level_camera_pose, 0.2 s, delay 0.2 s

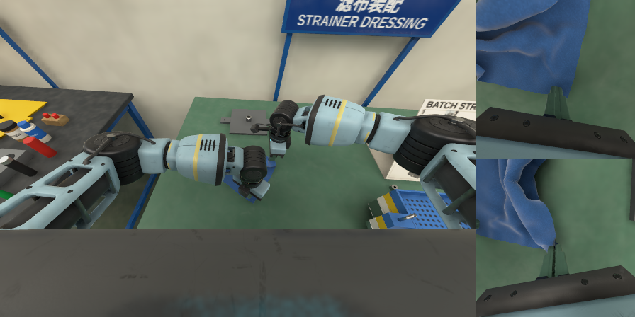R 137 516 375, 0 100 1, 10 -1 100, 2. L 41 550 230, 1 100 0, 78 0 -63, 0. Base. Head 0 54. Camera 569, 0 81 58, 100 0 0
R534629344500600501510499600002 L510637307501600500578500437000 B500500500 E500500

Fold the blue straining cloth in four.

R534629344500600501510499600003 L510637308501600500578500438003
